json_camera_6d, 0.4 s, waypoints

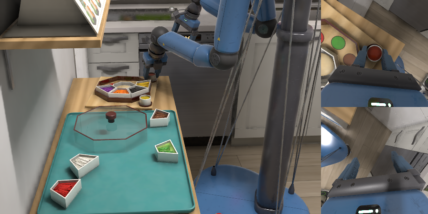R 96 -313 1901, -32 76 56, -66 -60 44, 94. L -41 -141 1771, -18 63 76, 91 -18 36, 43. Base. Camera 1479, 0 -90 -44
{"right": {"position": [0.096, -0.313, 1.901], "rotation": [-0.676, 0.228, -0.701, -0.663, -0.603, 0.443], "gripper": 0.094}, "left": {"position": [-0.041, -0.141, 1.771], "rotation": [-0.366, -0.759, 0.538, 0.913, -0.182, 0.364], "gripper": 0.043}, "base": [0.000, 0.000, 0.000]}

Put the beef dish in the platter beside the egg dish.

{"right": {"position": [0.095, -0.313, 1.901], "rotation": [-0.673, 0.230, -0.703, -0.670, -0.592, 0.447], "gripper": 0.094}, "left": {"position": [-0.040, -0.146, 1.768], "rotation": [-0.370, -0.760, 0.535, 0.911, -0.183, 0.371], "gripper": 0.058}, "base": [0.000, 0.000, 0.000]}
